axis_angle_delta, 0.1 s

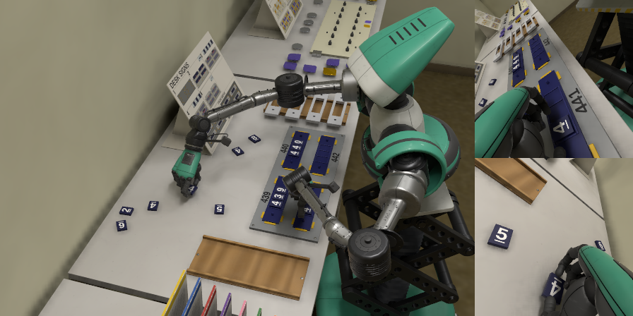R 680 8 796, 0 -1 -100, 37 93 -1, 20, tips 17 22 107, 17 70 108, 6 44 67, -10 41 60, -21 40 54. L 323 91 810, -2 1 -100, 21 98 1, 34, tips 15 -12 108, 16 -78 107, 6 -44 74, -10 -40 64, -21 -39 59. Base. Camera 493 1396 2023, 2 -79 -62, -100 -3 0

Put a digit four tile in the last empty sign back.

right position: -3.1 -1.3 1.9; rotation: 0.03 -0.05 1.00 8.5; gripper: 0.5; thumb: 0.0 0.7 -0.2; index: 0.1 -0.9 -0.3; middle: 0.0 0.0 -0.3; ring: 0.0 0.1 -0.2; little: 0.0 0.1 -0.2
left position: 4.0 -0.2 1.2; rotation: -0.04 -0.02 1.00 10.5; gripper: 3.0; thumb: 0.0 -0.3 -0.1; index: 0.0 0.0 0.0; middle: 0.0 0.0 0.0; ring: 0.0 0.0 0.1; little: 0.0 0.0 0.0
base: 0.0 0.0 0.0
